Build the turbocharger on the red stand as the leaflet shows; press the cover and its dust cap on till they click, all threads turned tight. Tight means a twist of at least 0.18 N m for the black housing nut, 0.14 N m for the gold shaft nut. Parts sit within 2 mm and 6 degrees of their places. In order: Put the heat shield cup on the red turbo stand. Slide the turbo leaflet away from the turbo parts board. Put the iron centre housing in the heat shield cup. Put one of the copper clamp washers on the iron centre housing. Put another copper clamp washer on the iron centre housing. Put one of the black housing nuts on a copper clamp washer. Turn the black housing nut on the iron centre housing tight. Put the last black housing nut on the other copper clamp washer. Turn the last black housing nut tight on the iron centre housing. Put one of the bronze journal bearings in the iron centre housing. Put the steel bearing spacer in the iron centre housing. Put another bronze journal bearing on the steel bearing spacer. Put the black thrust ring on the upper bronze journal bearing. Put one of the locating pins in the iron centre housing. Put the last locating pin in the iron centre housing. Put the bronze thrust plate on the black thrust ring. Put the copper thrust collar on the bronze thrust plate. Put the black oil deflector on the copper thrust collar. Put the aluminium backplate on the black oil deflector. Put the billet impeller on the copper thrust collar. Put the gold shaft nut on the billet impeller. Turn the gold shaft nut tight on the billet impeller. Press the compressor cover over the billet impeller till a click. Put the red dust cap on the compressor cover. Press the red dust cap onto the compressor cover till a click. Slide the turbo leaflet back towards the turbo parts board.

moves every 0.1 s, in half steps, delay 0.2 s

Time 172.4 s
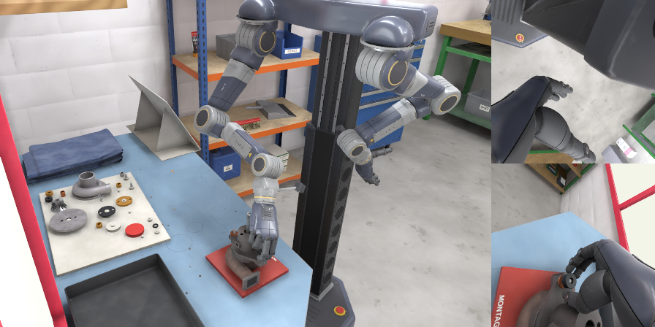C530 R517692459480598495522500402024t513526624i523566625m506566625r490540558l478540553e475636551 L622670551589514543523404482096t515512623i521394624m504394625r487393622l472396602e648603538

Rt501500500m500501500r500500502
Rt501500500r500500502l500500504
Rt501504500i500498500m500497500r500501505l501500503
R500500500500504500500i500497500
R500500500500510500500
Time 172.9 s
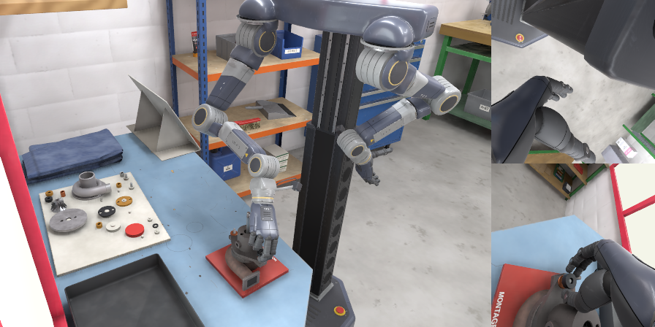C530 R516692459481598496523500403026t514526624i524567625m506567625r490540562l478539558e475636551 L622670551589514543523404482096t515512623i521394624m504394625r487393622l472396602e648603538

R502498501500536500500t501505499i500499500e527512493
R500500500500566500500t502519494i499493498m500493497r500500498l500500498
R501500498500590500500t504530488i498487496m499487495r500500497e560506452
R500500496499604502500m499489495l501500497
R499498495499610502500t505527490i498487496m500489496r500500497
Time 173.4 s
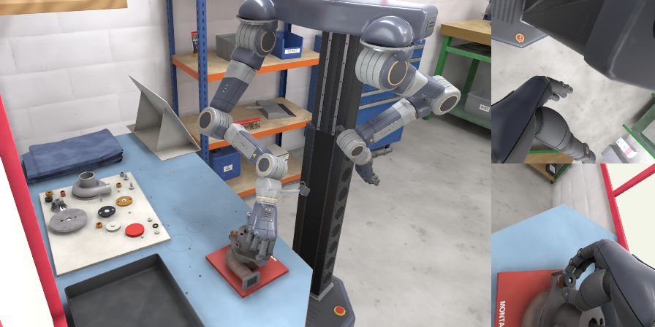C530 R516693460481598503486501401017t514531624i524564625m506562624r490540565l479539558e484638545 L622670551589514543523404482096t515512623i521394624m504394625r487393622l472396602e648603538

R498498496499612502500t505524491i498488496m500492496r500500497l501501497e571468410
R496498495499612502500t505522492i499490497m500493497
R495498497500610500500t505518494i499493498m500495498r499500497l500500498
R495498497500598500500t505515496i499495499m500497499l500500498
R495498497500580500500t505512496i499497499m500498499r500501497l500500498
